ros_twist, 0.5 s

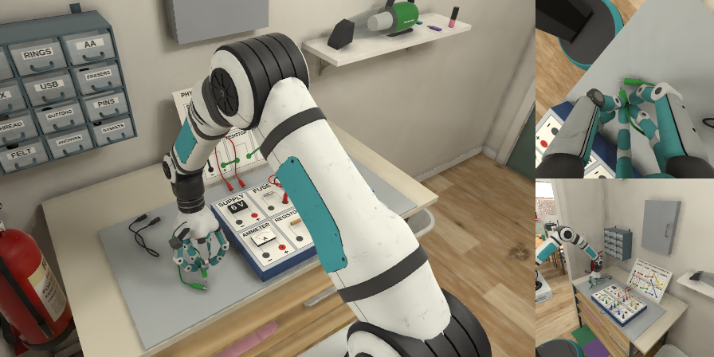R 552 68 60, -29 4 -95, 94 -14 -30, 5, tips 0 -13 143, 22 -7 141, 6 9 148, -5 5 146, -21 -7 141. Base. Camera -35 255 811, 66 -41 -63, -52 -85 1

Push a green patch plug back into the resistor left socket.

twist: {linear: {x: 0.000, y: 0.000, z: 0.000}, angular: {x: 0.00, y: 0.00, z: 0.00}}
gripper: {position: 0.011}
thumb: {thumb_x: 0.000, thumb_y: -0.047, thumb_z: 0.016}
index: {index_x: 0.000, index_y: 0.000, index_z: 0.000}
middle: {middle_x: -0.005, middle_y: -0.011, middle_z: -0.006}
ring: {ring_x: 0.000, ring_y: 0.000, ring_z: 0.000}
little: {little_x: 0.000, little_y: 0.000, little_z: 0.000}
cmd_vel: {linear: {x: 0.000, y: 0.000}, angular: {z: 0.000}}
